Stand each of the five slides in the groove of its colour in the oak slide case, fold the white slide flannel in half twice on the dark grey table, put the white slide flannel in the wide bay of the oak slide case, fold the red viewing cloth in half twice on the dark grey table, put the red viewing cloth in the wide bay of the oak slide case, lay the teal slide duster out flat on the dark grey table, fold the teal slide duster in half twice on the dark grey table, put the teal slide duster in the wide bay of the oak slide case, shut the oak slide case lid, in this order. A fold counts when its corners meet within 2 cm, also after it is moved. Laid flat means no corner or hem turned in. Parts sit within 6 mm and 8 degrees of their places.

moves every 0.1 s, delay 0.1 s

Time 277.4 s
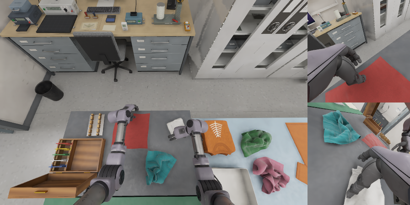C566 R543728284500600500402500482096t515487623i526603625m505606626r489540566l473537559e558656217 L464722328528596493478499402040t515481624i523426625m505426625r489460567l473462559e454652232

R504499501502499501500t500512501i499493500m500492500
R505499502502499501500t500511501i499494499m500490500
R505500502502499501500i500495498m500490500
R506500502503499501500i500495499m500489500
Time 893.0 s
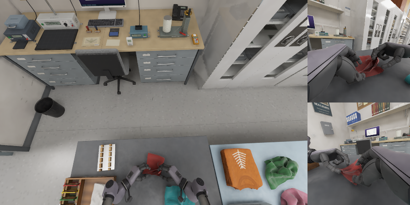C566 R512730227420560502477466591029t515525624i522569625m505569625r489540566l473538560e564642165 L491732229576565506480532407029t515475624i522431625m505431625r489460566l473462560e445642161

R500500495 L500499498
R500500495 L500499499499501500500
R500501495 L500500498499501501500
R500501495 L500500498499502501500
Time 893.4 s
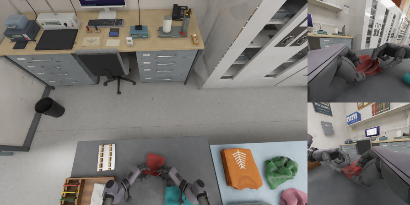C566 R512730225420560502477466591029t515525624i522569625m505569625r489540566l473538560e564642164 L491732228576565503479530407029t515475624i522431625m505431625r489460566l473462560e445642161

R500500495 L500500498
R500500495 L500500498498501500500
R500500494 L500500497498501500500
R500500494 L500500498499501500500
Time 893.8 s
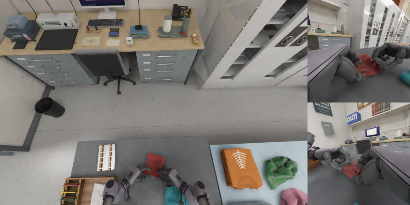C566 R512730223420560503477466591029t515525624i522569625m505569625r489540566l473538560e564641163 L491732227575566500476527407029t515475624i522431625m505431625r489460566l473462560e445642160

R500501495 L500500498499501500500
L500500499499501501500
R500500499
L500500500500500500500
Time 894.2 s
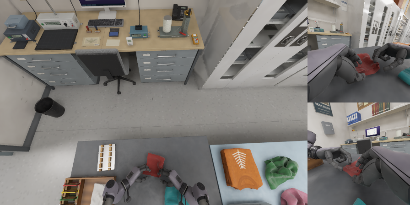C566 R512731221420560502477466591029t515525624i522569625m505569625r489540566l473538560e564641163 L491732226575566498475526407029t515475624i522431625m505431625r489460566l473462560e446641160

hold
hold
R500497501 L500497500
R500494501499501499500 L500494499499500500500
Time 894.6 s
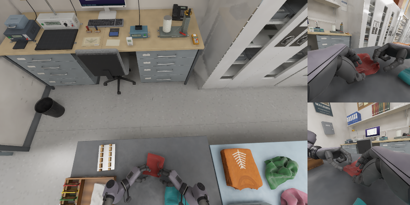C566 R512730221420560502477466591029t515525624i522569625m505569625r489540566l473538560e564641162 L491731226575566498475526407029t515475624i522431625m505431625r489460566l473462560e446641160

R500493500498501499500 L501492498498500500500
R500493499497500499500 L501492499
R500491500497500498500 L501491500499500501500
R500490501497500498500 L500490500498500501500
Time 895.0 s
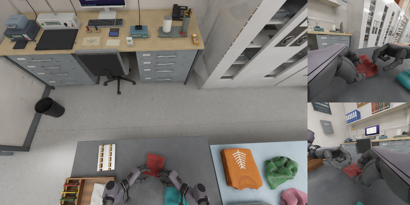C566 R513727221421562501477469592029t515525624i522569625m505569625r489540566l473538560e564638159 L491728226575566497475524406029t515475624i522431625m505431625r489460566l473462560e446640157

R501491500497500499500 L501491501
R501491502497500499500 L502491503498500500500
R501491503497500498500 L503491505498500500500
R501491504498501498500 L502491505498500501500
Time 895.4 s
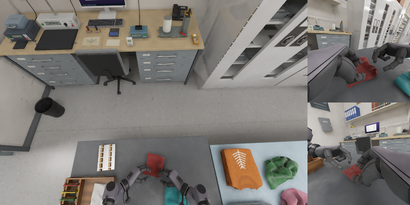C566 R513723222423564498476474594029t515525624i522569625m505569625r489540566l473538560e562635155 L491724226575567495475521406029t515475624i522431625m505431625r489460566l473462560e448638155

R501492505498501499500 L502492507498500501500
R501493505498500499500 L502493507498500500500
R501494506498500499500 L502494507
R501495505498500499500 L501495506499500500500
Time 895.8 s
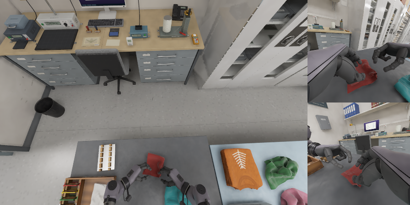C566 R513720224424565496476477594029t515525624i522569625m505569625r489540566l473538560e561633153 L492721229574567493474518405029t515475624i522431625m505431625r489460566l473462560e451637154

R501497503 L501497503
hold
hold
hold
L501502499501500501500
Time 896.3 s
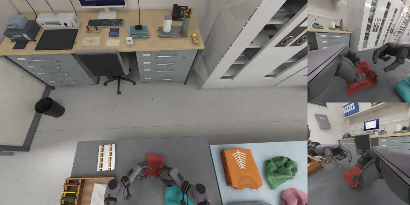C566 R514719225424565495476479595029t515525624i522569625m505569625r489540566l473538560e560633152 L492720230574567492474518405029t515475624i522431625m505431625r489460566l473462560e452637154

L502505498503499501500
L503506497504499500500
L503507497504499500500
L503508497504498500500
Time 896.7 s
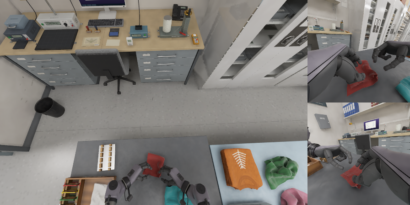C566 R514719225425565495476479595029t515525624i522569625m505569625r489540566l473538560e560633152 L493721229573568495475521405029t515475624i522431625m505431625r489460566l473462560e452637154

L504508497504498501500
L504509497505499501500
L503509498505499500500
L502509498505499500500
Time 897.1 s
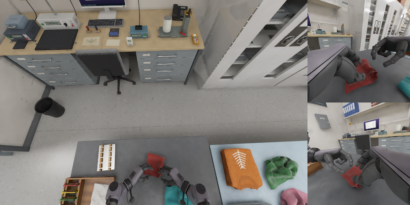C566 R514719225425565495476479595029t515525624i522569625m505569625r489540566l473538560e560633152 L495725228573568502477527406029t515475624i522431625m505431625r489460566l473462560e452638155

L502510497505498500500
L502510498505498500500
L501509499505499501500
L501508499505499501500
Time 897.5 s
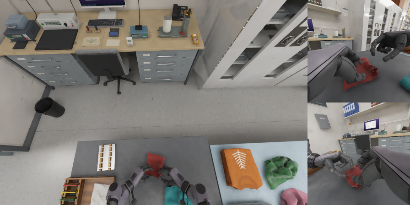C566 R514719225425565495476479595029t515525624i522569625m505569625r489540566l473538560e560633152 L496729228573568509479534408029t515475624i522431625m505431625r489460566l473462560e451640157

L501508498504499500500
L500507499503499500500
L500506500503499501500
L500504500
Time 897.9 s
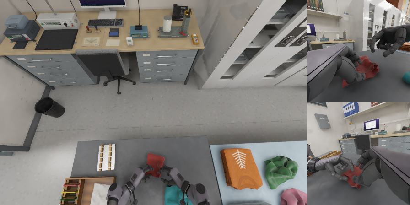C566 R514719225425565495476479595029t515525624i522569625m505569625r489540566l473538560e560633152 L496732228572568514480539410029t515475624i522431625m505431625r489460566l473462560e449641160

hold
hold
hold
L500501500
hold
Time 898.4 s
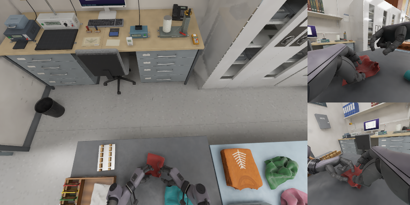C566 R514719225425565495476479595029t515525624i522569625m505569625r489540566l473538560e560633152 L496734228571568515481541411029t515475624i522431625m505431625r489460566l473462560e449642161

L500501500
L501501500
hold
L502500500t499501500
L503500500
hold
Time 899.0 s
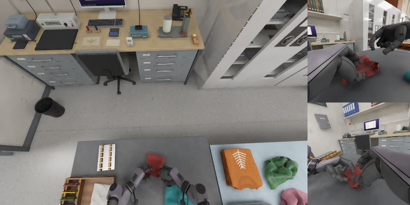C566 R514719225425565495476479595029t515525624i522569625m505569625r489540566l473538560e560633152 L496734228571568515480541411028t516474624i522431625m505431625r489460566l473462560e449642161

L502500500t499502500
L502500500
L503501500
L503501501t499502501
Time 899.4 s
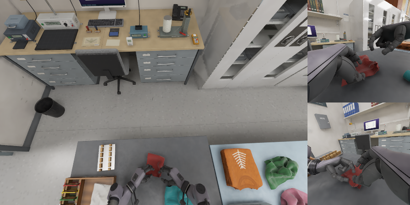C566 R514719225424565495476479595029t515525624i522569625m505569625r489540566l473538560e560633152 L497734228571568515480541411028t515475624i522431625m505431625r489460566l473462560e450642161

L502500501
L502500501
L502501500
L502501500
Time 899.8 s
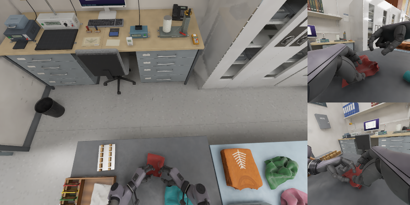C566 R514719225424565495476479595029t515525624i522569625m505569625r489540566l473538560e560633152 L498734228571568515480541411028t515475625i522431625m505431625r489460566l473462560e451642161

Lt499503500
hold
hold
L500498500t498504500
L500495500
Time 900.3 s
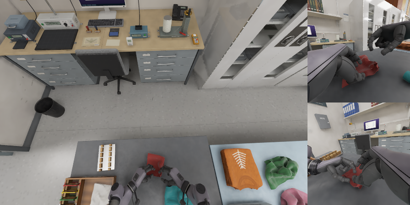C566 R514719225424565495476479595029t515525624i522569625m505569625r489540566l473538560e560633152 L498734228571568515480541411028t515475624i522431625m505431625r489460566l473462560e451642162

L500492500499501500500
L500492500499501501500t501499500
L500491500499501501500t501498500
L499491500499501501500
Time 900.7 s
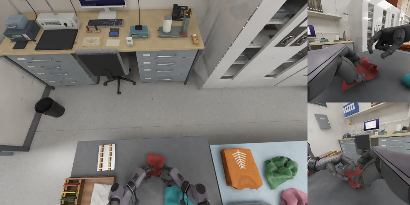C566 R514719225424565495476479595029t515525624i522569625m505569625r489540566l473538560e560633152 L498731228571569514479539410031t514477624i522431625m505431625r489460566l473462560e452641159

L498491502498501501500
L496491502498501501500t501499500
L494492503499501501500
L493493503499502501500
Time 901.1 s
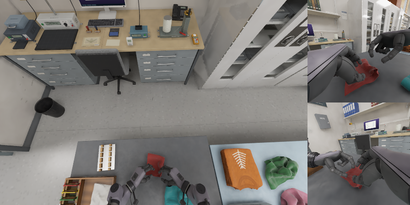C566 R514719225424565495476479595029t515525624i522569625m505569625r489540566l473538560e560633152 L497727228570570511477537410029t515476624i522431625m505431625r489460566l473462560e453638156

L493493503
L493494503499501501500
L493495502499501501500
L493496503499501501500
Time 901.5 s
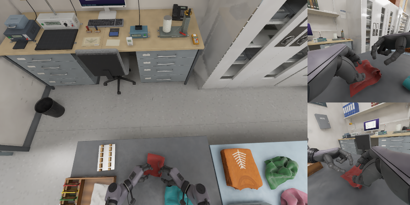C566 R514719225424565495476479595029t515525624i522569625m505569625r489540566l473538560e560633152 L494724230569571508475535410029t515476624i522431625m505431625r489460566l473462560e452637154

hold
L499499501
hold
hold
R501500503 L500501499499500500500
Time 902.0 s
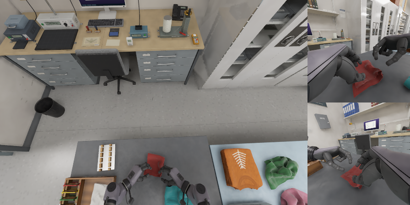C566 R514719225425565495476479595029t515525624i522569625m505569625r489540566l473538560e560633152 L492723230569572507474534410029t515476624i522431625m505431625r489460566l473462560e451637154

R501500507501501500500 L500502498498499499500
R502500510502501499500 L500503499497499499500
R502500511502500499500 L500503499497500500500
R502499512502500500500 L500503499496500500500
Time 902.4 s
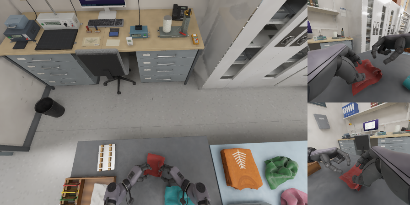C566 R514719227425566497477478595029t515525624i522569625m505569625r489540566l473538560e561634153 L492724230570572506475532409029t515476624i522431625m505431625r489460566l473462560e451637154

R502500513502501500500 L500503499496499499500
R502500513503501500500 L500503498496499499500
R502500514503501500500 L500503498496500499500
R502500515503501499500 L500504498495500499500
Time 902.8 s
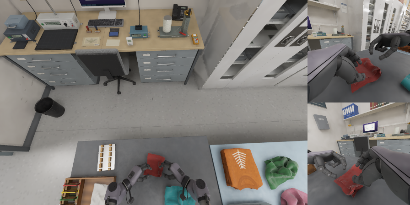C566 R515719233425566500477475594029t515525624i522569625m505569625r489540566l473538560e561636156 L492725229570571502476527407029t515476624i522431625m505431625r489460566l473462560e451637154

R501500514502501499500 L500504498495499499500
R501500515503501500500 L500504498495499499500
R502500515503501500500 L500504498495500499500
R501501516503501499500 L500504498495500499500
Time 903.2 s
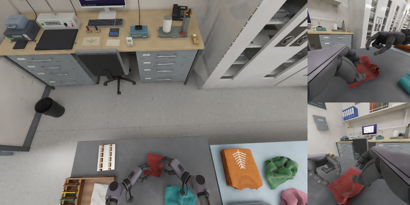C566 R516719239425566503478471593029t515525624i522569625m505569625r489540566l473538560e562638159 L492727228571570498477521405029t515476624i522431625m505431625r489460566l473462560e452638155

R500503518503501500500 L500504497495499500500
R500506518503501500500 L500504498495499500500
R501507518503501499500 L501504498495499499500
R501508514503501499500 L500504498495500499500
